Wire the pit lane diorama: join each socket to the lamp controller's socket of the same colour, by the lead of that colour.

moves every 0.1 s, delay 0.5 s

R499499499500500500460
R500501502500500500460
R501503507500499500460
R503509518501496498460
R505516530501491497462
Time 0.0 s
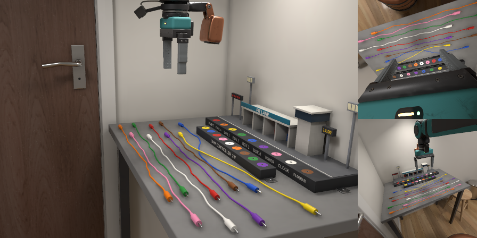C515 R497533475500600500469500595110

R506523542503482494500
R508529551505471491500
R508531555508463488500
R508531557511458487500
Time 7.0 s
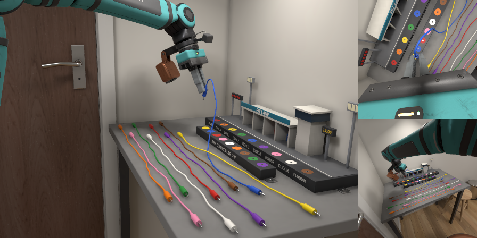C515 R520554520535591479449500414010

R502500497499500498500
R504502496498500496500
R509507494496500492500
R512513492494500489500
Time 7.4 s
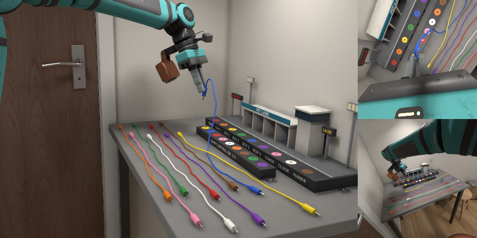C515 R519554520535591479449500414010

R513527492493500488500
R512540492494500489500
R508549494496500493500
R504551496
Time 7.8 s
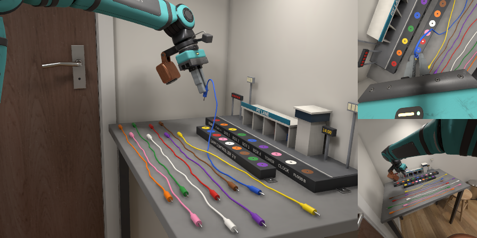C515 R520555519537590478449500414010

R501543498
R500534499
R499524499
R499518499
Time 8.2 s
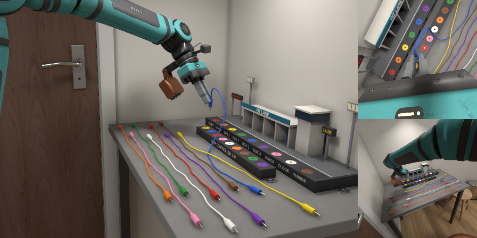C515 R525564517548583472449500414010

R499515499
R499514499
R500513499
hold
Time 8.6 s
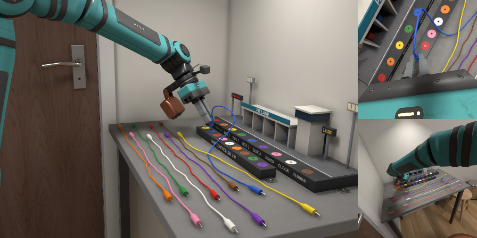C515 R525578517549582471449500414010

R500503498
R500498498
R500497498
hold
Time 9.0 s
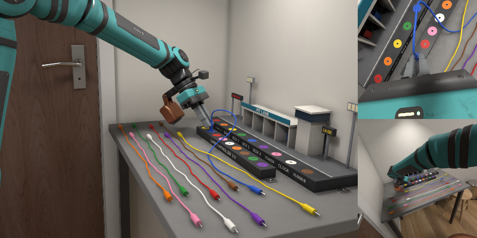C515 R525582517551581471449501414010

hold
R499497499500500500510
R499497499500500500509
hold
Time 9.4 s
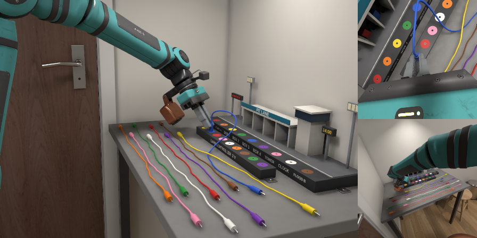C515 R525582517550581471449500414010

hold
hold
hold
R499498499500500500504
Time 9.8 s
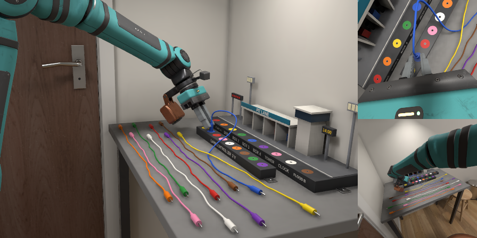C515 R525582517549582471449500414020

R497494500
R493487503
R486475507
R478464511
R471451515
R467444515501503500500
R473446499502510503500
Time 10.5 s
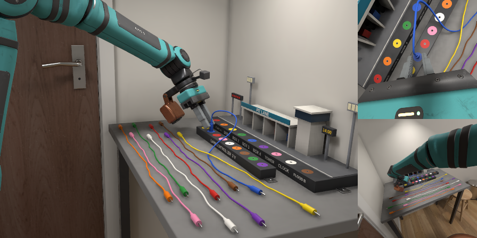C515 R525581517549582471449500414023

R484453479504519505500
R500471460507530508500
R512489449510539509500
R518502447512544510500
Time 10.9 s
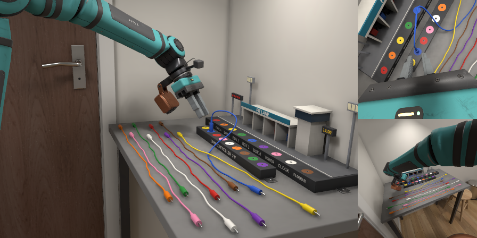C515 R519571520549582471449500414023

R520506448514547509500
R520506449515548507500
R521505450516549505500
R521506449517549503500
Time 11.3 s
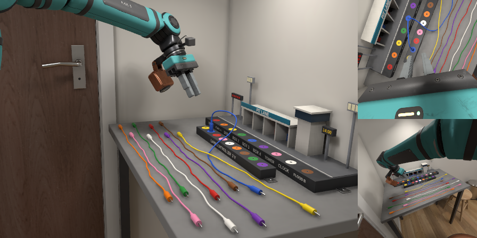C515 R513556517540585466435501424023

R521507449517549500500
R521507449517548497500
R521506449517548495500
R522506449516548493500
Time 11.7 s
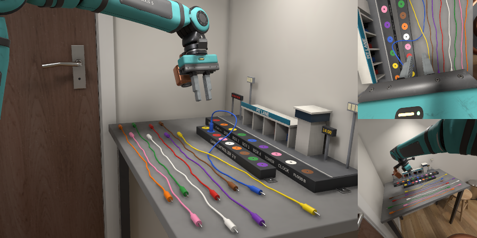C515 R519558500513593467406501466023

R522506449515548491500
R521506449513548489500
R521506448512548486500
R521507448509549485500
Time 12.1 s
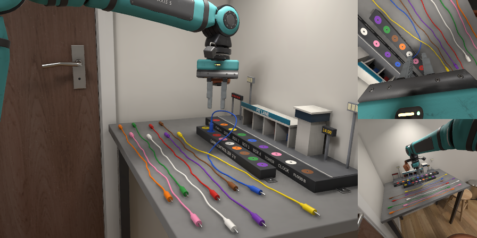C515 R527560484497598483402500521023

R521507447507549483500
R520507447505549483500
R520506447503549482500
R519506447500548481500
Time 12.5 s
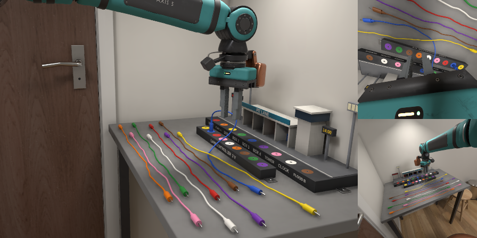C515 R534563467501600502428500569023

R519507447497548481500
R519507446494548482500
R521509445492547482500
R524512442491544484500
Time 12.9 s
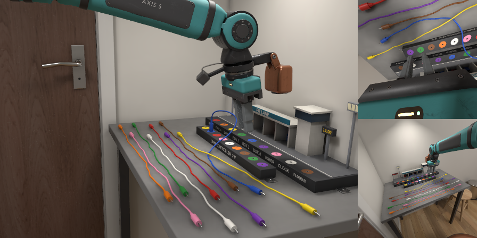C515 R541565450521598505476500597023

R527516441490538486500
R528519445491527489500
R527522453492517493500
R521519466
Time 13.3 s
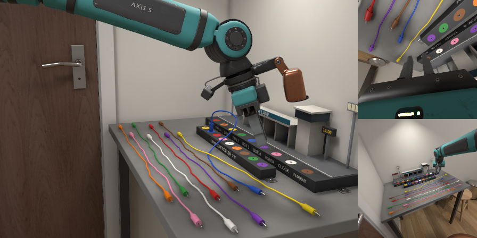C515 R547568433538592488531500595023

R515515478
R508508489498501499500
hold
hold
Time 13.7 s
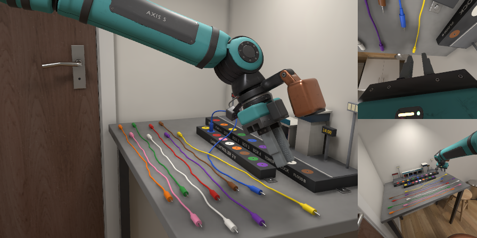C515 R556573414541583462569499572023

hold
hold
hold
hold
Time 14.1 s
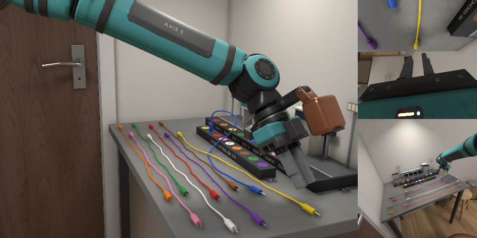C515 R562579404540580456574500567023

R499498502
hold
hold
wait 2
R500502499497500497500
